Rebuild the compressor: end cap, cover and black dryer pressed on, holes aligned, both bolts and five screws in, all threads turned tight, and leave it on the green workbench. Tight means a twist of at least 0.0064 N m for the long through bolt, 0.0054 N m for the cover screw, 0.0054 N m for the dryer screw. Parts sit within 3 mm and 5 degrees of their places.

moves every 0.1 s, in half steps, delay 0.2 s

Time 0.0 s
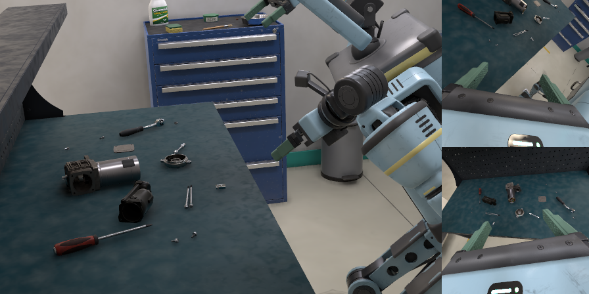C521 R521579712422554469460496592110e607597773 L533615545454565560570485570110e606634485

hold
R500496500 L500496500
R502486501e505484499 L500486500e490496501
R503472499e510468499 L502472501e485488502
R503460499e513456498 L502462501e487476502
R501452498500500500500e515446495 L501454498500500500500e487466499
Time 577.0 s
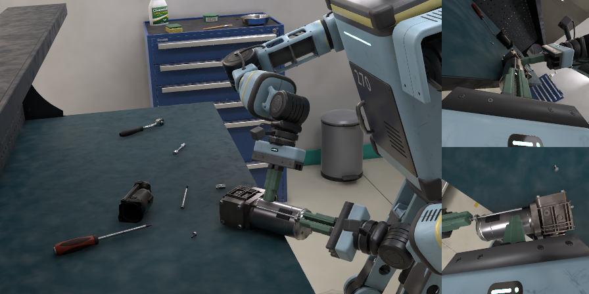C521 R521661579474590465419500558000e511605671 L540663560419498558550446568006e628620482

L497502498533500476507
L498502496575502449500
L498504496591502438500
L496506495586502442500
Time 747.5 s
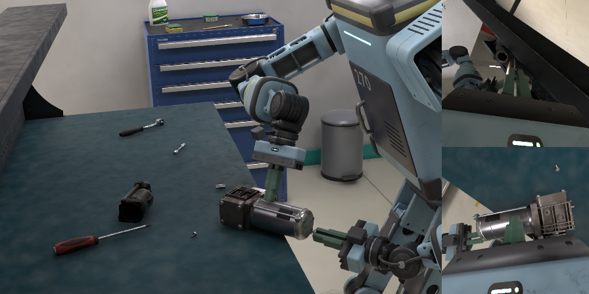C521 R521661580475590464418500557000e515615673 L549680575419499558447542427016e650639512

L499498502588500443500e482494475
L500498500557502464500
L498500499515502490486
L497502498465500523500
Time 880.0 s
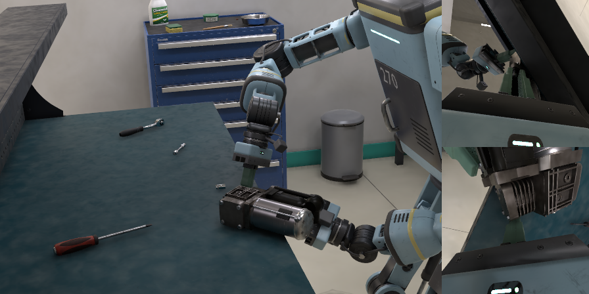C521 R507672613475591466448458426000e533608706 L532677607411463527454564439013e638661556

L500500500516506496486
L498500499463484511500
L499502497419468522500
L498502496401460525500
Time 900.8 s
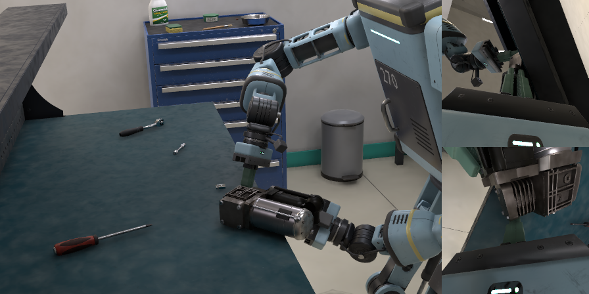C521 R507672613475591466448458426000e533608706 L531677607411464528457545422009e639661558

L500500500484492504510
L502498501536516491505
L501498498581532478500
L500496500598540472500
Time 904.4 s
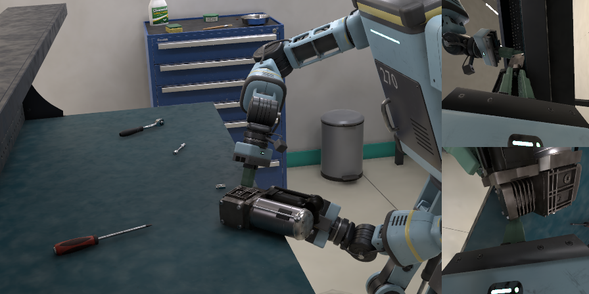C521 R507672613475591466448458426000e533608706 L532677607411463527455581462009e637661553

L499502497402458528500
L499502497406460525500
L499500497440474515500
L500500500484492504510
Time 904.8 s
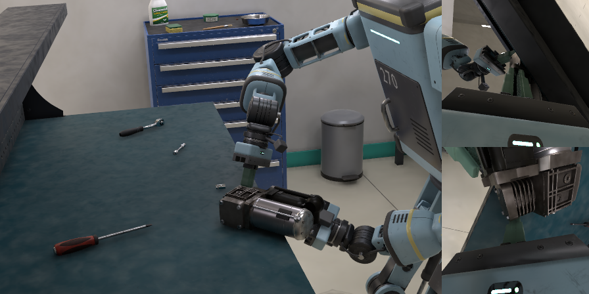C521 R507672613475591466448458426000e533608706 L531677607411462527461529413008e639661560

L502498501537516489505
L499498497581532478500
L498496499597540474500
L502498501594540475500
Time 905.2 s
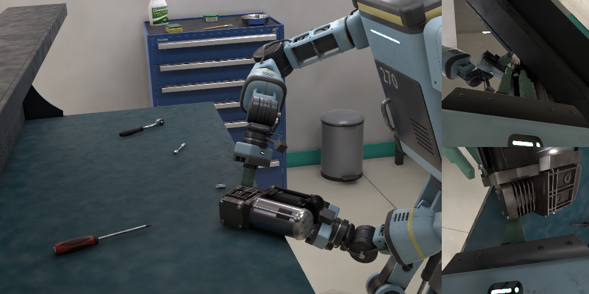C521 R507672613475591466448458426000e533608706 L532677607411463527456548424013e639661558

L502498501561526483500
L500500500516506496486
L498500499462484510500
L498502499419466522500
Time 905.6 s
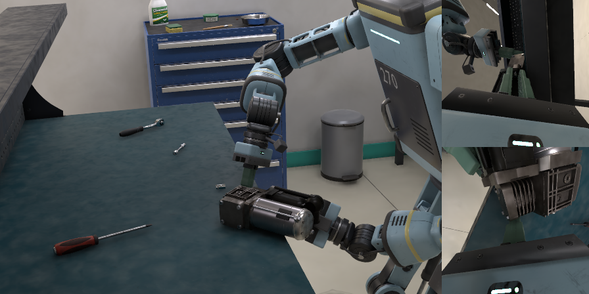C521 R507672613475591466448458426000e533608706 L532677607411463527455581462009e636661554

L499502497402458528500
L499502497406460525500
L499500497440476515500
L501500498484492504510
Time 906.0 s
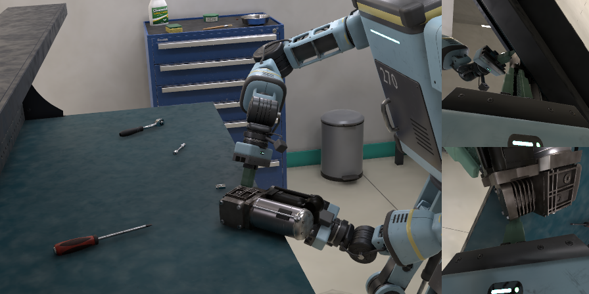C521 R507672613475591466448458426000e533608706 L531677607411463527461529412008e639661560

L502498501538514490505
L502498501581532478500
L500496500597540474500
L502498501594540475500
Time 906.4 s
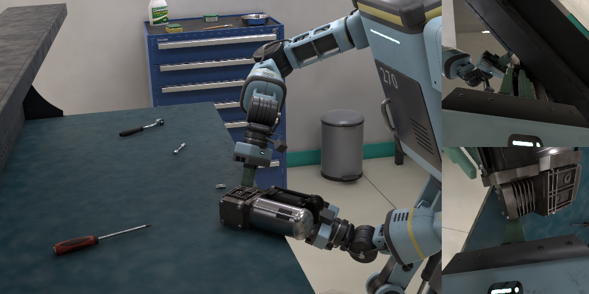C521 R507672613475591466448458426000e533608706 L531677607411463527457549424013e639661558

L502498501560526485500
L500500500516506496486
L498500499462484510500
L498502499419466522500
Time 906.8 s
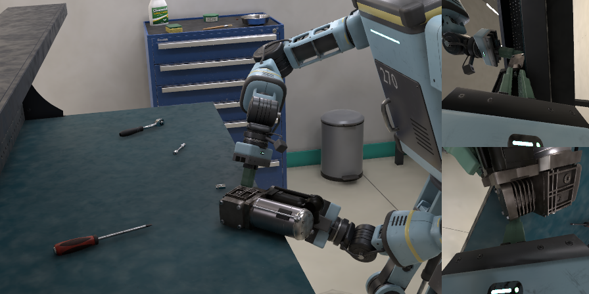C521 R507672613475591466448458426000e533608706 L532677607411463527455581463009e637661554

L499502497402460528500
L499502497406460525500
L499500497442474515500
L501500498481490505500
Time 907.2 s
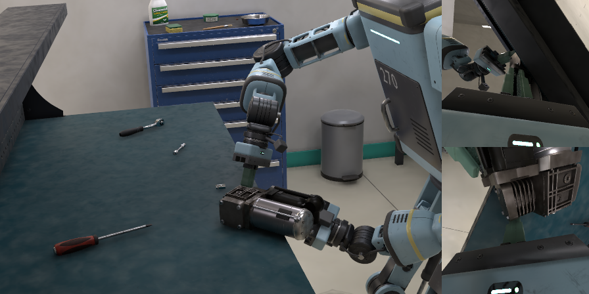C521 R507672613475591466448458426000e533608706 L531677607411463528461529413008e639661560

hold
hold
L501498503541518490510
L501496503583536478505
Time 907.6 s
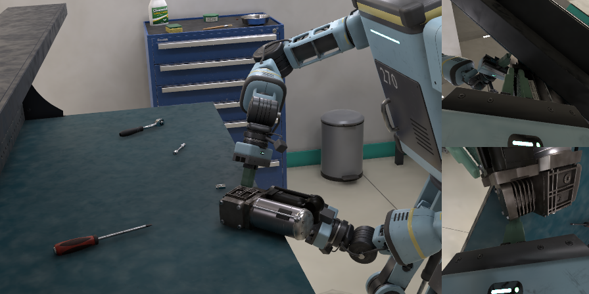C521 R507672613475591466448458426000e533608706 L531677606411463527464520409008e640660561

L499496502597542474500
L501498503592538475500
L502498501559524484500
L502500501515508495486
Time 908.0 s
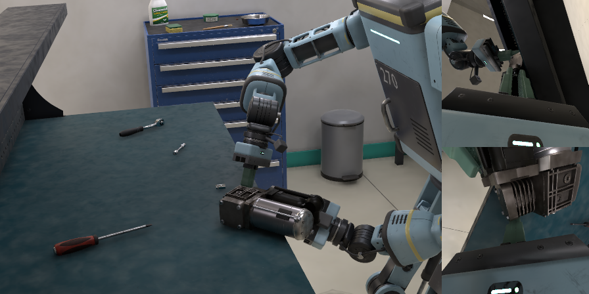C521 R507672613475591466448458426000e533608706 L531677607411463527454576454013e637661555

L499502497462484510500
L499502497419466522500
L499502497402460528500
L499502497407460526500e510498527
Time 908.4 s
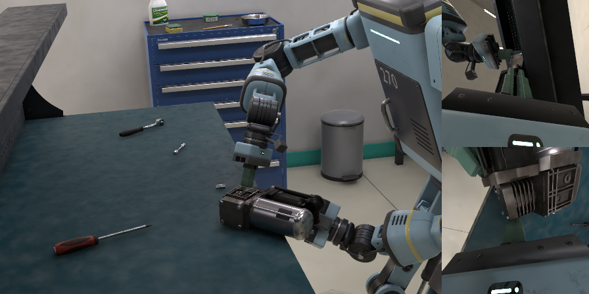C521 R507672613475591466448458426000e533608706 L531677607411463527454568443008e637661555

L499500497441474516500
L500500500484492504510
L502498501536516491505
L501498503578532479500
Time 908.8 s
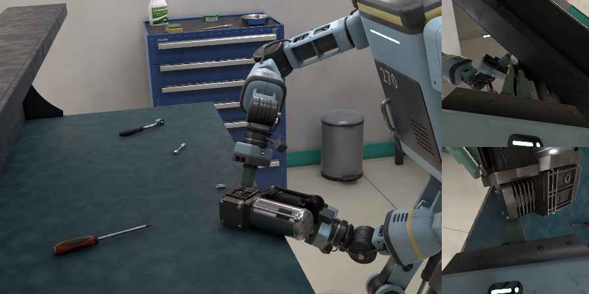C521 R507672613475591466448458426000e533608706 L531677607411463527463521409009e639661560

L500496500597540474500
L502496501594540475500
L502498501560526482500
L500500500515506495486
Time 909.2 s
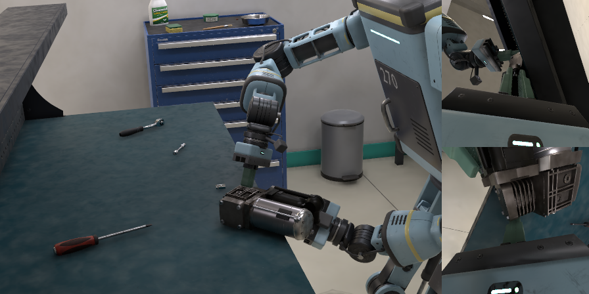C521 R507672613475591466448458426000e533608706 L532677607411463527454576454013e636661553

L499502497463484511500
L499502497421468523500
L499502497402460528500
L499502497406460525500
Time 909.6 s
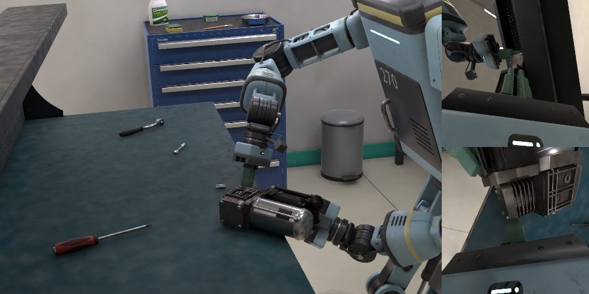C521 R507672613475591466448458426000e533608706 L532677607411463528454568444008e636661554

L499500497441474516500
L500500500484492504510
L502498501536514491505
L499498497581530478500
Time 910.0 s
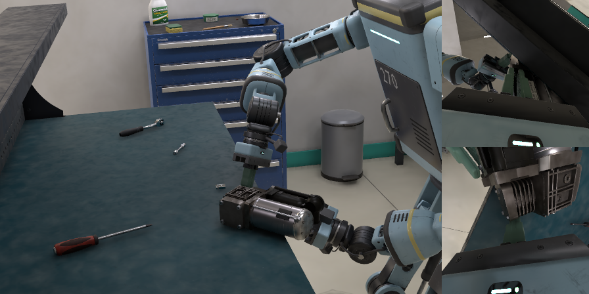C521 R507672613475591466448458426000e533608706 L531677607411463528463520409009e639661559

R501500498 L500496500600540473500
L502498501594540475500
L502498501559526484500
L500500500515506495486
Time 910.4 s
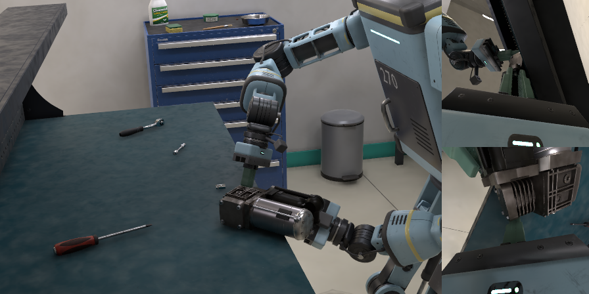C521 R507672613475591466448458426000e533608706 L532677607411463527454571447013e637661555

L498502499462484510500
L499502497421466523500
L499502497402460528500
L499502497406460525500
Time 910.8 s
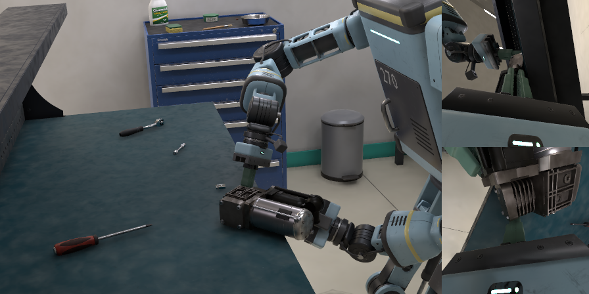C521 R507672613475591466448458426000e533608706 L532677607411463528454568443008e636661554

L499500497441474516500
L500500500484492504510
L502498501537514489505
L500498500581532478500
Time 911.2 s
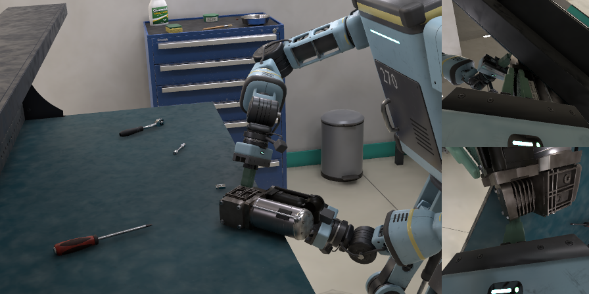C521 R507672613475591466448458426000e533608706 L531677607411463528463521409013e639661560

L499496502597542474500
L502498501594540475500
L502498501561524483500
L500500500515506495486
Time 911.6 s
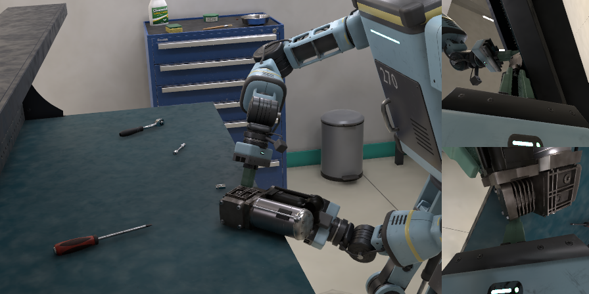C521 R507672613475591466448458426000e533608706 L531677607411463528454571446013e637661555

L499502497462484510500
L499502497421468523500
L499502497402460528500
L499502497406460525500
